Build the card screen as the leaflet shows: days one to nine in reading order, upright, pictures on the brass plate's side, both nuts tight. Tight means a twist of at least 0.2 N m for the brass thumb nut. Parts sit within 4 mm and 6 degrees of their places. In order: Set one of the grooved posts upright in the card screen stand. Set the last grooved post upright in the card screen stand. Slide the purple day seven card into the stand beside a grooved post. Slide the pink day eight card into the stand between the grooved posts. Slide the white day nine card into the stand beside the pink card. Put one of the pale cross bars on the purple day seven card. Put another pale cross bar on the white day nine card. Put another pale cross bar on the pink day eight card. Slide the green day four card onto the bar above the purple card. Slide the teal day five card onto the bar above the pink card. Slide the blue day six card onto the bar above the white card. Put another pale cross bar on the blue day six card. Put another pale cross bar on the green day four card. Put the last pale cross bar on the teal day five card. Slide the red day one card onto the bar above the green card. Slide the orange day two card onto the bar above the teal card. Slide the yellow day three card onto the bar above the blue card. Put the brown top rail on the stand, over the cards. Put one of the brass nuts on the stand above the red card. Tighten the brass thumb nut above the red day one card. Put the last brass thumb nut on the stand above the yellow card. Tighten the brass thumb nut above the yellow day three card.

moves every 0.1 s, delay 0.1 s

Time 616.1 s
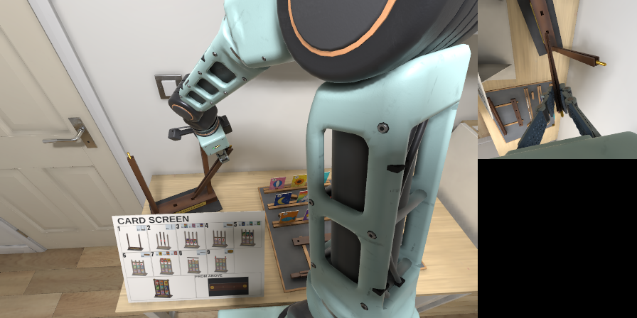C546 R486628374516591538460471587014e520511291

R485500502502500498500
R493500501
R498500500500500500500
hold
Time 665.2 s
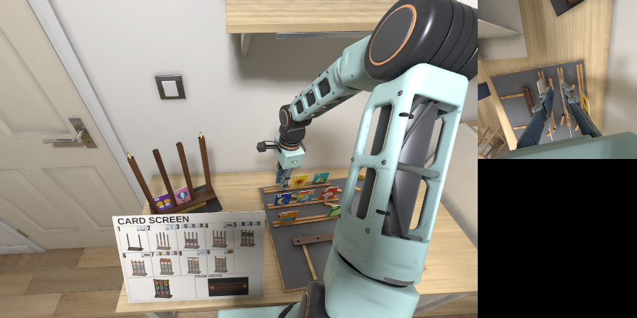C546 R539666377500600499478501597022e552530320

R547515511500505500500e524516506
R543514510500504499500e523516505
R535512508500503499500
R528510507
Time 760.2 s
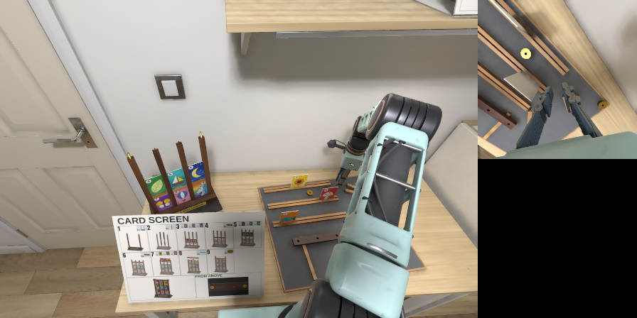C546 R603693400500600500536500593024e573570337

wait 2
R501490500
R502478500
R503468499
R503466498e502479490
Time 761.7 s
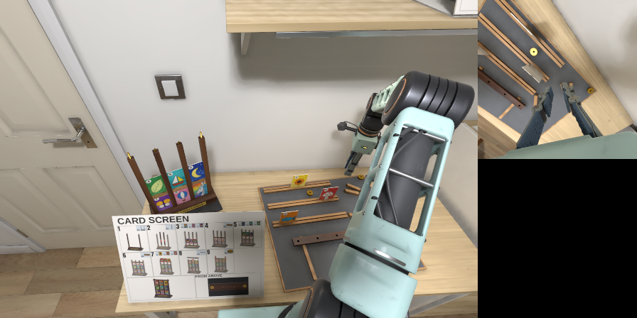C546 R605672399500600500536500593024e573557331

R504511499500499500494
R509523499
R515532498500498500500
R520534498500497500500
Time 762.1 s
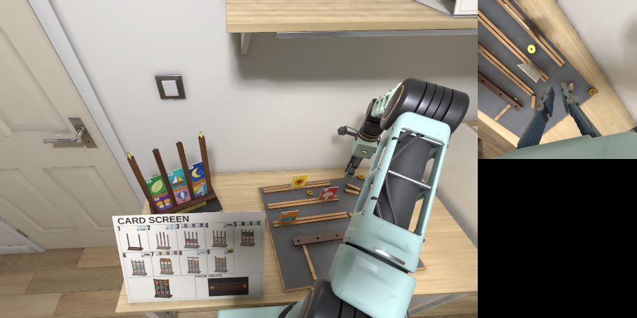C546 R609681399500600499534501594018e576563333

R520530497500497500500
R517524497
R512516498501499500500
R508510499
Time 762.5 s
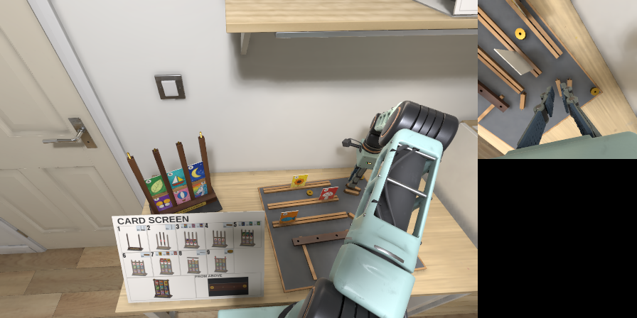C546 R615691398500600499531501595018e579572334

R505505499
R501502500
hold
hold
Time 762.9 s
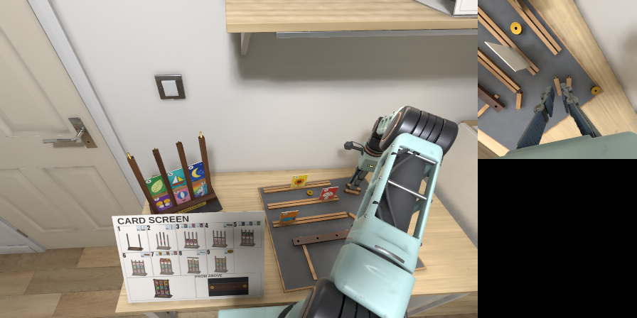C546 R617693398500600500531501595018e581575334

hold
R500509500
R499518500
R499522500
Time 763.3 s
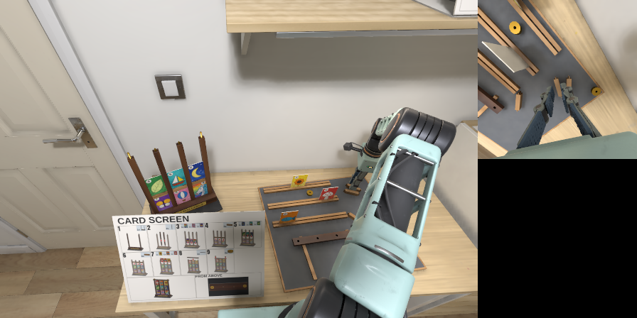C546 R617695398500600499531501595018e581576334

R500520500
R500515500
R500511500
hold
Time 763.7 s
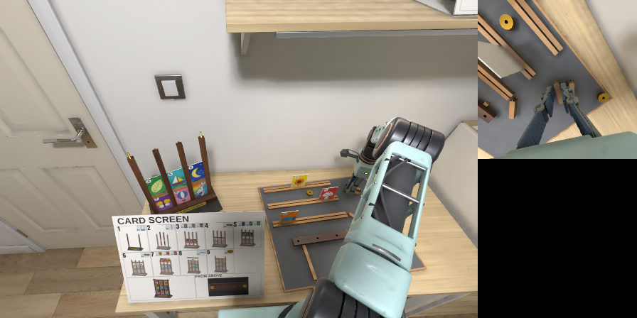C546 R617703398500600499531501595018e581582335

R500502500
hold
hold
R500500500500500500482
hold
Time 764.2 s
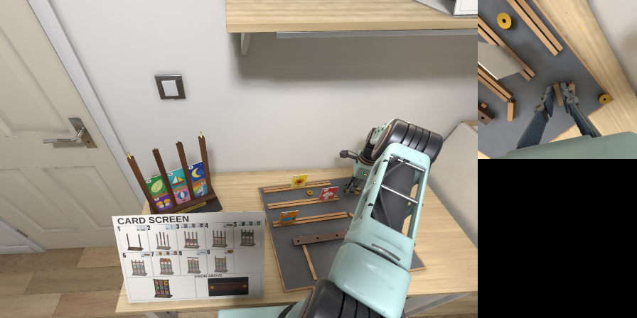C546 R617704398500600500531501595018e581584336

hold
hold
hold
hold
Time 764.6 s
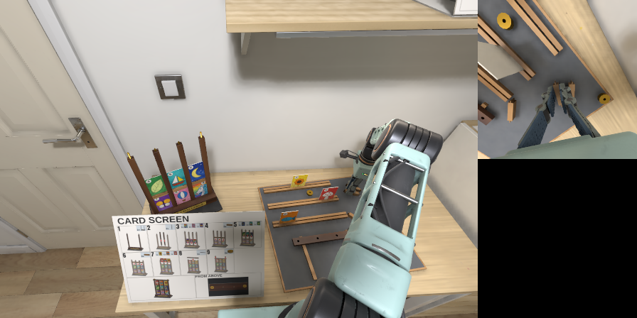C546 R617704398500600500531501595012e581584336

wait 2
R500487500
R498473500500499500500
R487462501500497499500
R472461501499495499500e486458496
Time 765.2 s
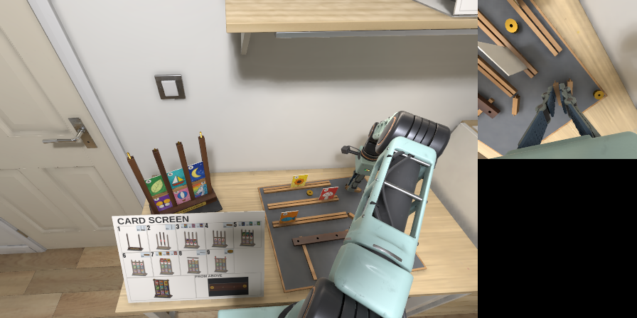C546 R616696398500600500530500595012e581578335

R462463501499493499500
R456468499499493499500
R453472496499493500500
R451474495500493500500
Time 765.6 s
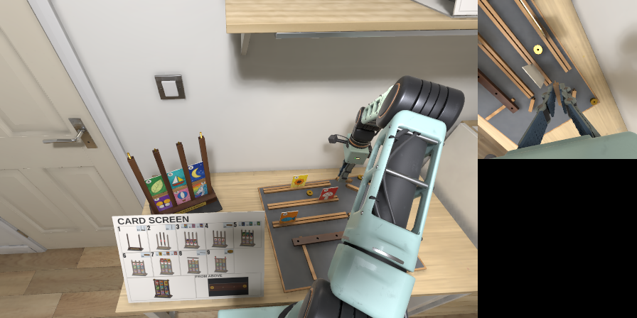C546 R599681398502600500520499598012e572560333

R451478493499493499500
R449479491499493499500
R449481490499493500500
R450482490499493500500
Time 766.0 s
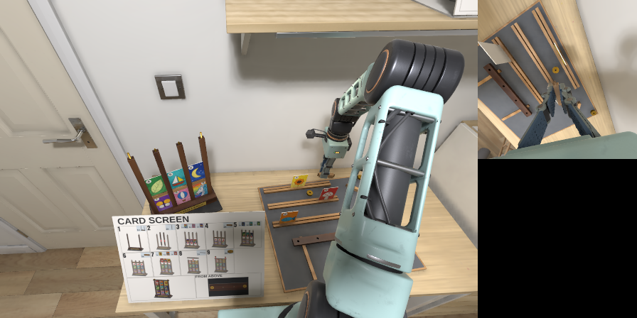C546 R575670394504600501509499600012e557542329

R449482490500493499500e476478489
R447482490500493499500
R448483489499493499500
R448483489499493500500
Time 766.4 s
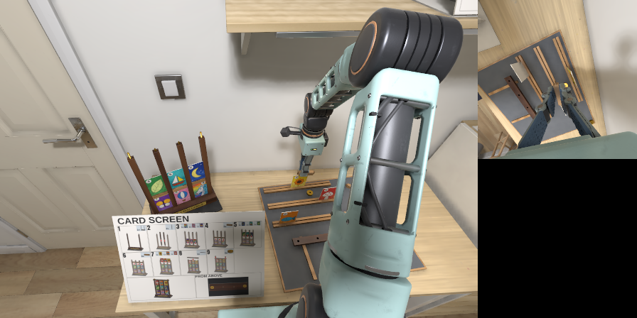C546 R555663390506600501499499600012e549534325

R448483489499493500500
R449483489499493499500
R449484489500493499500
R449484489500493499500
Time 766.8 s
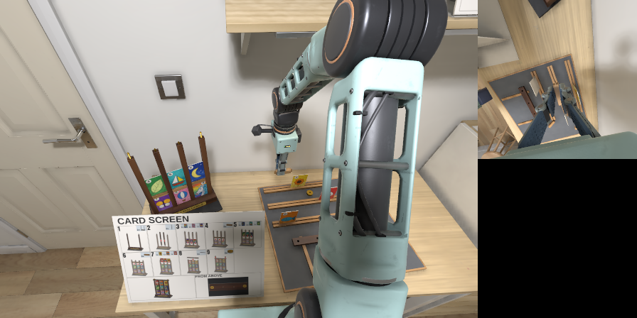C546 R530655384507600502487499599012e534526318

R449482489500493499500
R448481490499493499500e483492490
R449480491499493499500
R451479492500493499500
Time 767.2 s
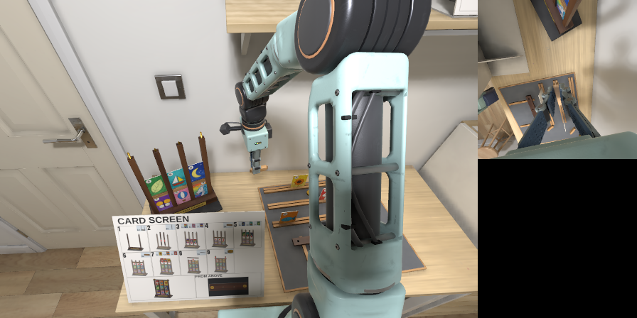C546 R511648380509600502478500598012e527523315

R450477493500493500500
R450474494500493500500
R453472496499493499500
R456470498499493499500
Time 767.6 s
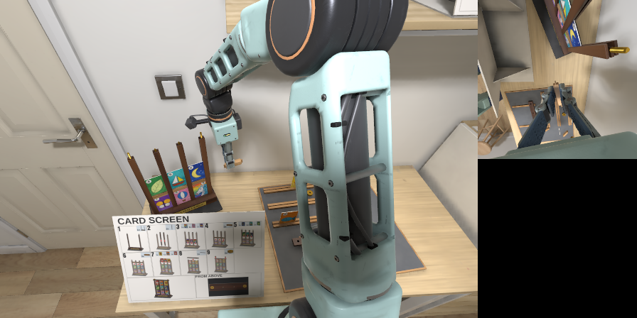C546 R490638377510599504468500595012e520521310

R457467501500493499500
R460465504500494499500
R462466508500495499500
R465471511500497500500
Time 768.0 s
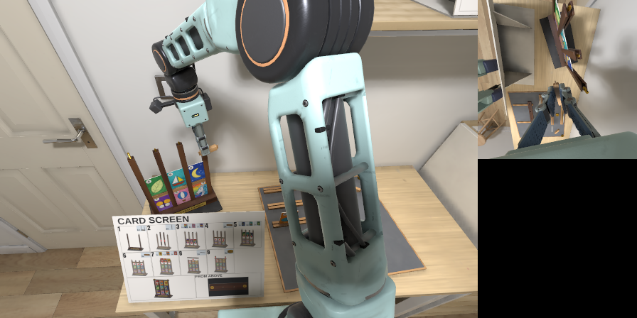C546 R471622378511599504459501591012e513521309

R470478515
R477486517
R486494516
R492499512
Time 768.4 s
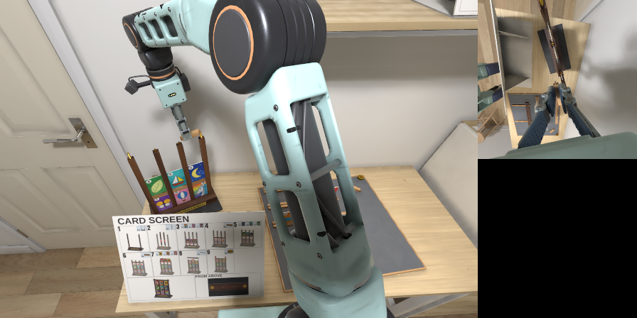C546 R459614385511599504457501590012e505528315

R497501507
hold
R500500500
hold
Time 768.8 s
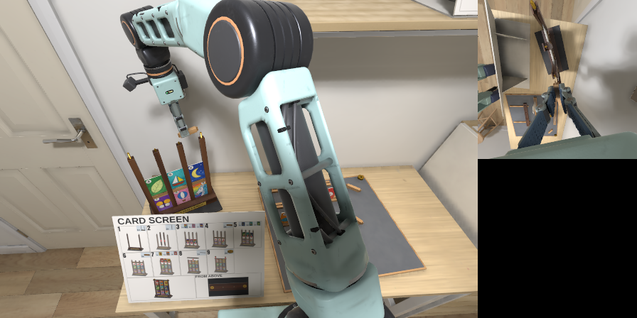C546 R458614387511599505457501590012e504530316

hold
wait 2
R499501500500500498500
R499503500501500496500
R499507500
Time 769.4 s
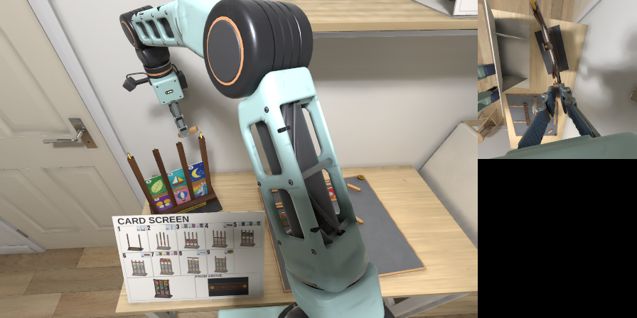C546 R458614387513599505457501590012e503530316

R499509500
R501510501e503504505
R502511501e503503505
R501510500
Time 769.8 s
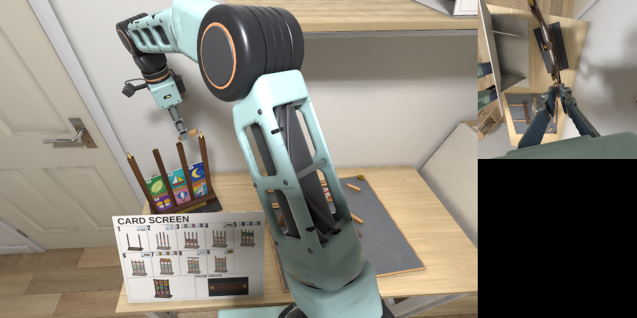C546 R457617387515599506457501590012e503531317

R500507500
R499504499
R498502499
R499502500498500503500
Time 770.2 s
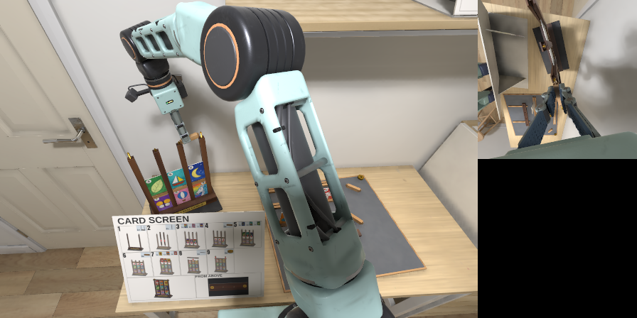C546 R458621387515599505457501590012e503532318

R500504501497500505500
R503506501496500507500
R503507501497500508500
R502504501498500506500
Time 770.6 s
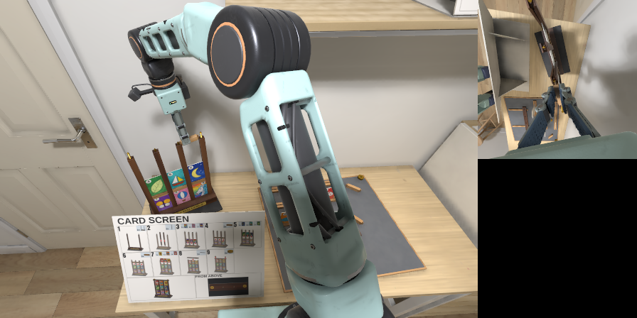C546 R458623387507600501457502590012e507532320

hold
hold
hold
hold
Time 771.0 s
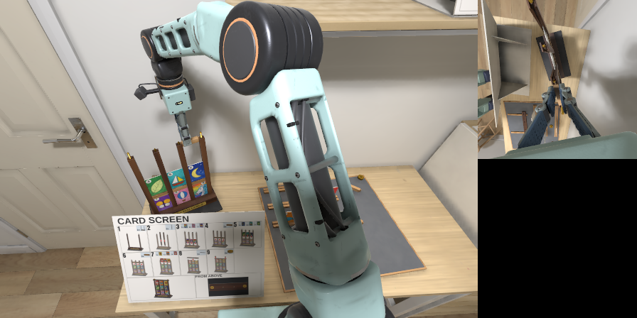C546 R458624387503600500457501590012e508532320

hold
hold
R500499500500500499514
R500499500500500499512
hold
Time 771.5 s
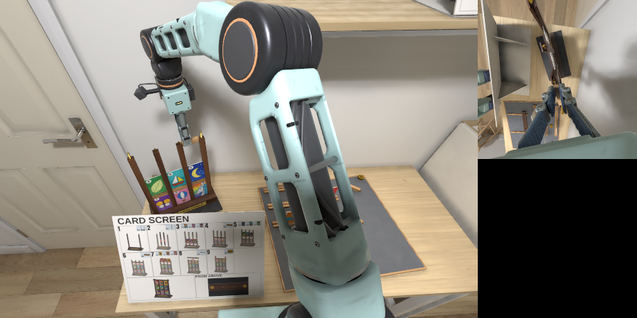C546 R458623387504600500457502590014e508532320

hold
hold
hold
R502489497
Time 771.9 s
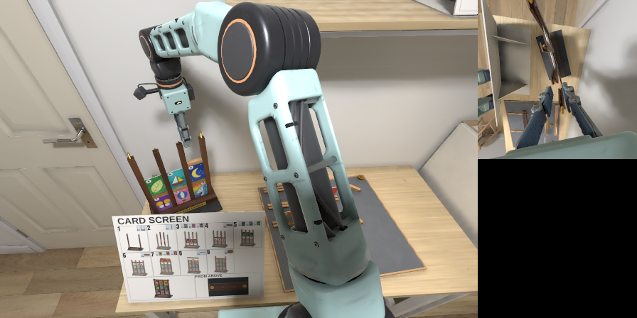C546 R458623387504600500457502590024e507532320

R506480492500502500500
R517488480500506501500
R528507469500509501500
R535521467500511500500
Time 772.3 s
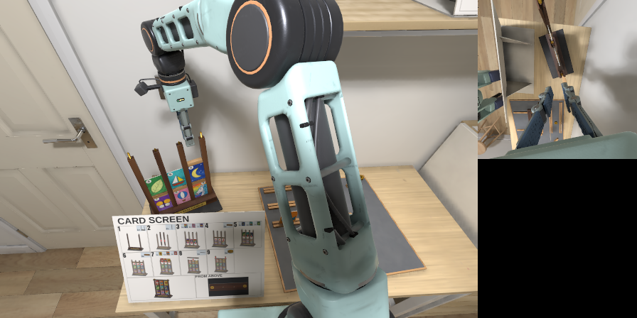C546 R463619381503600500462501593024e511527315

R536528471500511500500
R539532477499511500500
R543531482499511500500
R545528488500510500500
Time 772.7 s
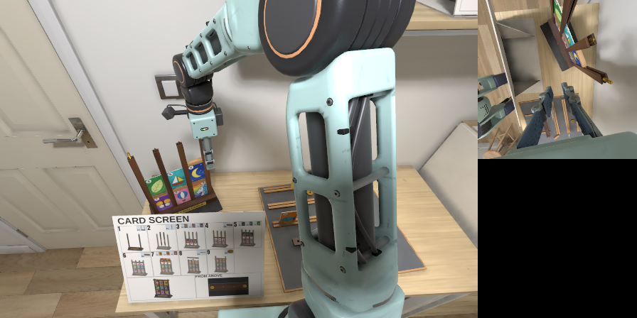C546 R482633369503600500481501598024e519518305

R547527491500510500500
R548525494500511500500
R550524496500511500500
R551523498500511500500e518502506
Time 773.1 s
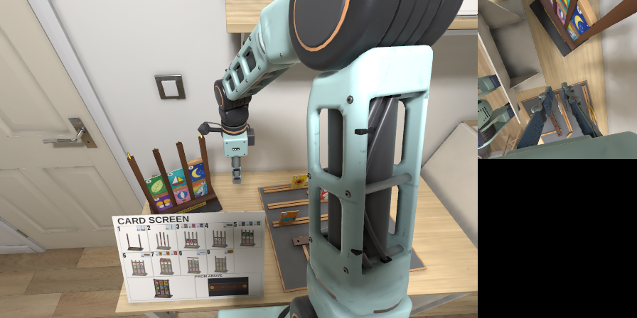C546 R501643366502600500495500600024e524516304

R551522500500511500500
R552522501500511500500
R551521501500510500500
R551521501500510500500
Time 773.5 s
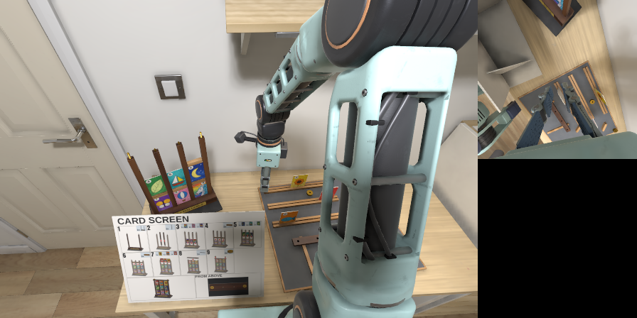C546 R526654366501600499513501599024e533519308

R552522500500511500500
R551521501500511499500
R551521501500511499500
R550522501501510500500e526513513
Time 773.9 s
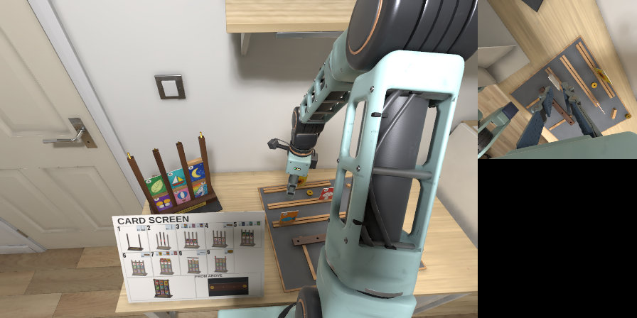C546 R545662366501600498527501596024e540522313

R551522501501511500500e529515512
R551522500500511500500e528517511
R550523500500511500500e527518511
R550523499501510499500e528519510
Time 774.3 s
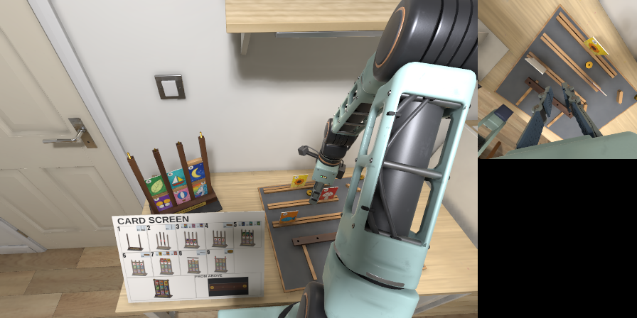C546 R567672366500600498543502590024e552529318

R551524499501511499500
R550523500501511500500
R549523500501510500500
R548522499501510500500
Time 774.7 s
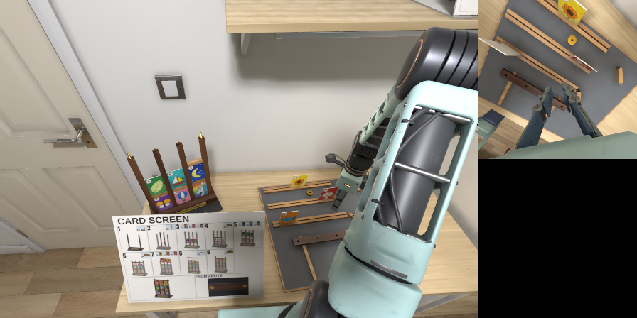C546 R590683366500600499557501582024e565539323

R545521499500510499500
R539518499500509499500
R530515500501507499500
R521510499501504500500
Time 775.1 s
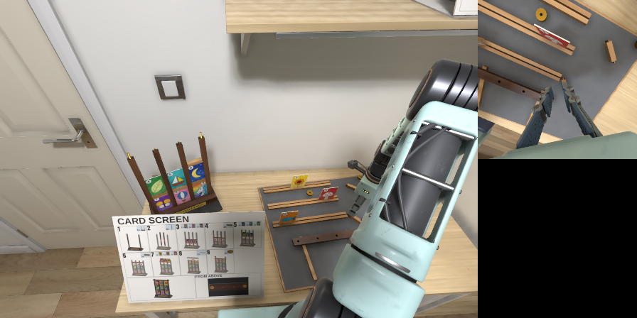C546 R608691366500600499568501574024e576550325

R514506499500503500500
R507503500
hold
hold
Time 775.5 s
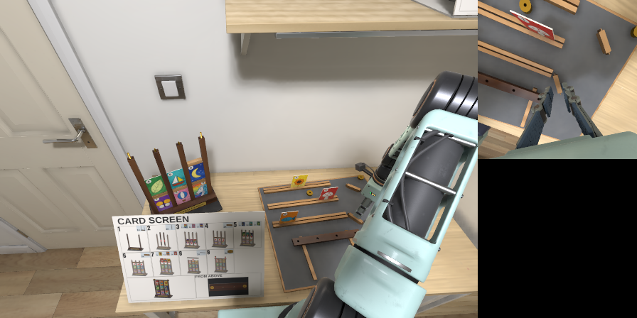C546 R613694366499600499570501571024e580554325

hold
hold
R500509500
R500518500
R500522500e507515503
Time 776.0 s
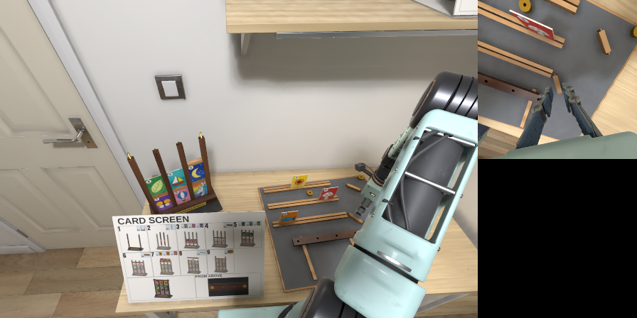C546 R613695366500600499570501571024e580555325

R500520500501500499500
R501516500
R500511500
R500505500
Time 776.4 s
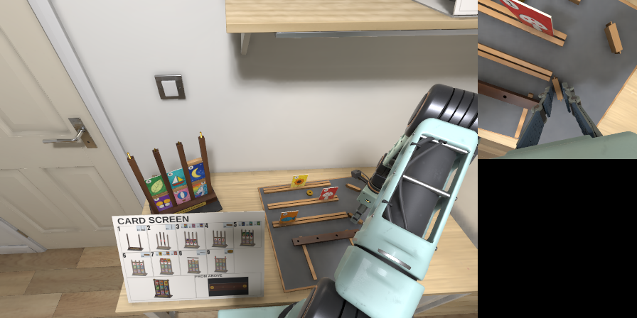C546 R613704366500600500570500571024e583561327

hold
hold
R500500500500500500476
hold
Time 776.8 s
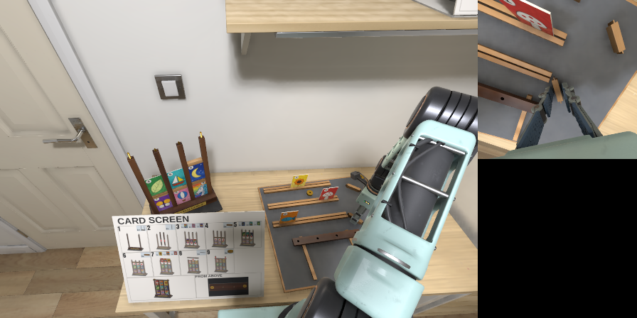C546 R613705366500600500570500571024e583562327

hold
hold
hold
hold
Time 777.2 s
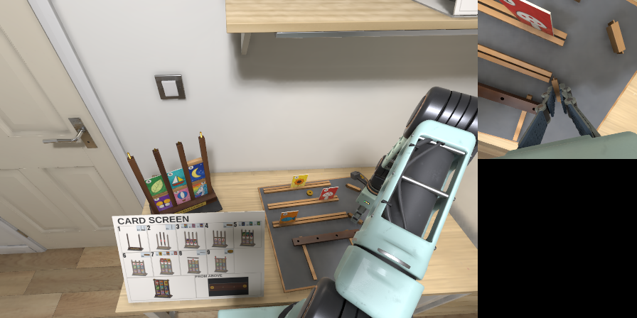C546 R613705366500600500570500571012e583562327

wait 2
R500487500
R498473500
R483465500500496501500
R467465500499492501500
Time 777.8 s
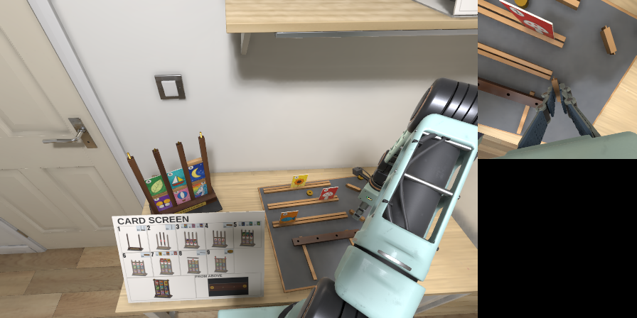C546 R610695366500600500569500573012e580553325

R457469500499491501500
R451473500500491501500
R449475500500490502500
R449476500499490502500e476476492
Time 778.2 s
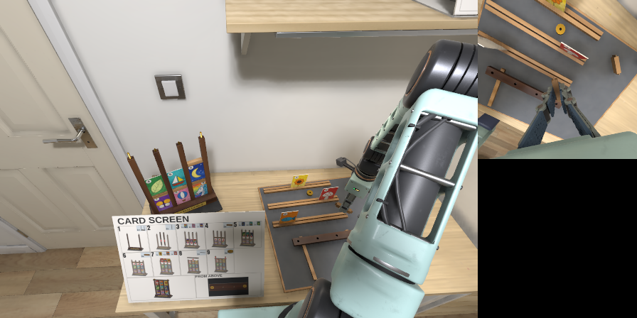C546 R593684365500600501559500580012e570542323

R449477500499490502500e476478491
R448478500499490502500e475479491
R448478500500491501500e475480491
R449478500500491501500e475481490
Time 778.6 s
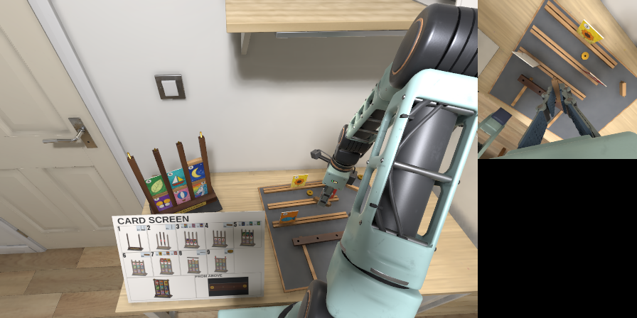C546 R567673365498600500545501589012e556530318

R449478500499490502500
R448478500499490502500
R448479499500491502500
R449479500500491502500
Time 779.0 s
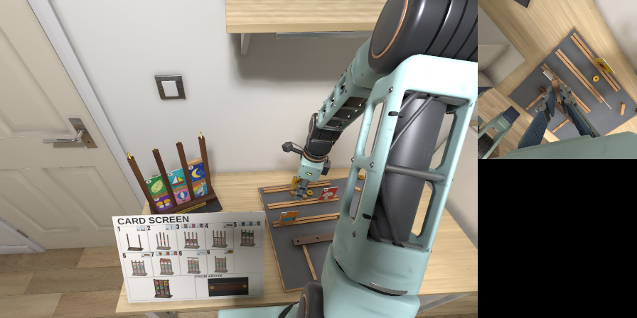C546 R548664365496600499533502594012e547524314

R448479500500490502500
R448478500500490501500
R448478499500490501500
R449478499500490502500
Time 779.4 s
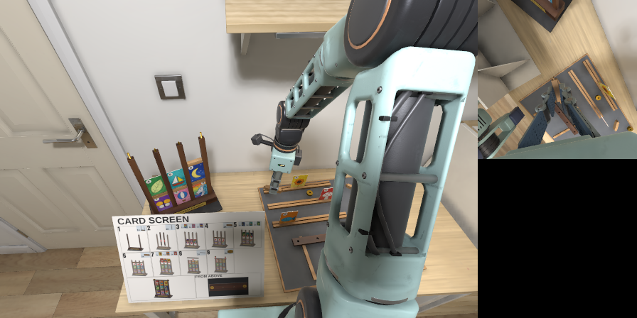C546 R523654365495600499517502599012e535518308

R449479499500491502500
R448478499500491502500e488497494
R448479499499490501500e489499496
R450478500500490501500e488500498
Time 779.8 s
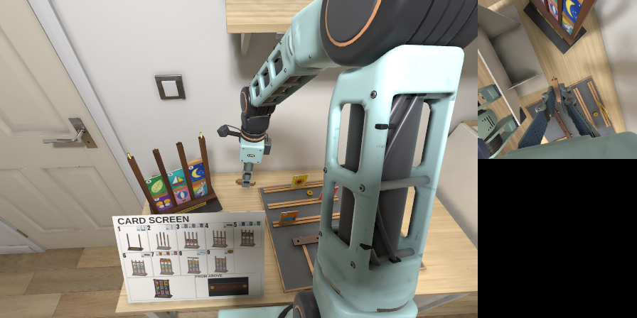C546 R500644365493600498503502600012e529516304

R448477501500490502500e487500499
R449477501500491502500
R449477502500491502500
R450477503500490502500
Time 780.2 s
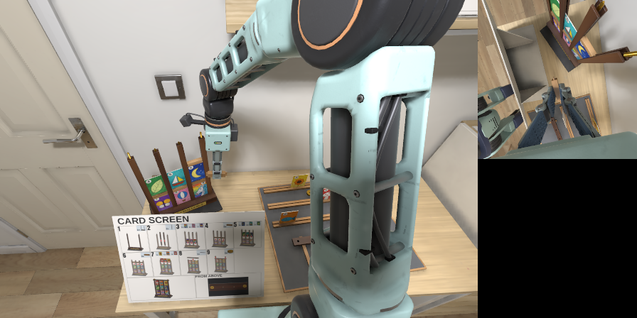C546 R478634365492600497488502599012e523517304

R450475504500490501500
R450475505500490501500
R450476506500491502500
R451478508500491502500
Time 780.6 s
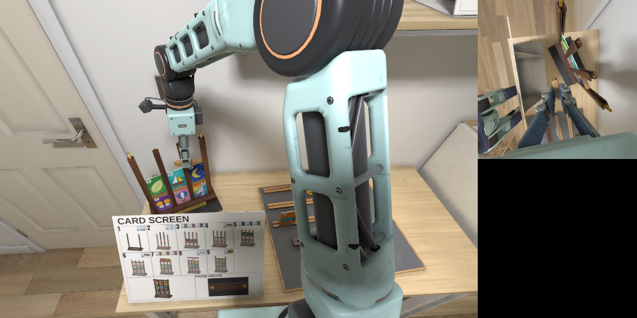C546 R456623367491599495474502596012e515520308

R452480509500491502500
R454484510501491501500
R461489509501493501500
R467493509501494502500e483519515
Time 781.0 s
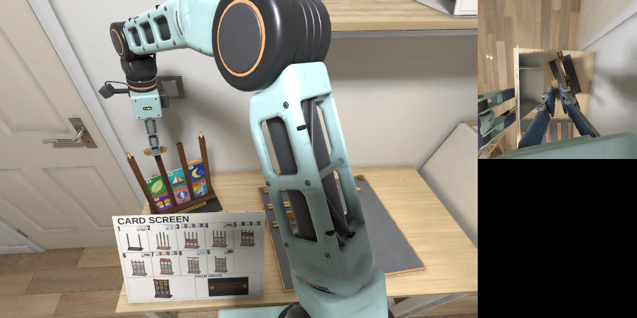C546 R438616371491599495462502593012e507526313

R477496508500496502500
R486498506500498501500
R493500502
hold
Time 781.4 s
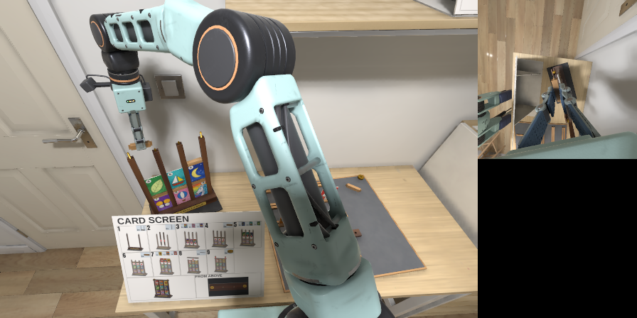C546 R429615373490599494457501590012e500533318

hold
hold
hold
hold
hold
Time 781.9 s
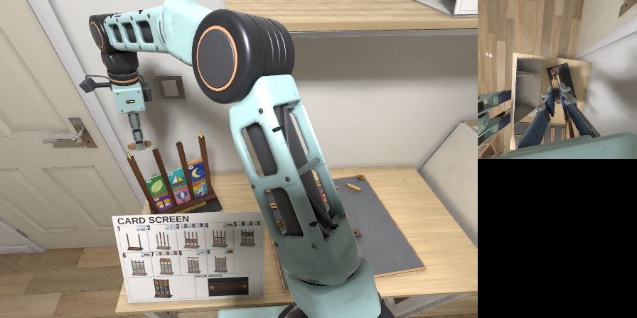C546 R429615374489599494458501591012e501533318

R500505500
R499510500501499500500
R499512500
R499510500
R499509500
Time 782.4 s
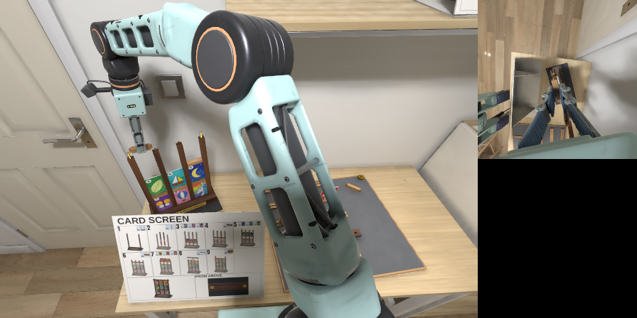C546 R429618373490599495457500590012e500534319

R500508500
R501505500
R502502501500500499500
R501502501501500497500
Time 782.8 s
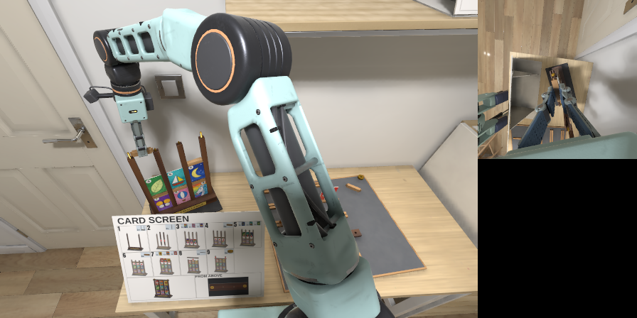C546 R429621373490599495457500590012e500534319

R499505500503500495500
R498507499504500493500
R497507498504500492500
R498505499
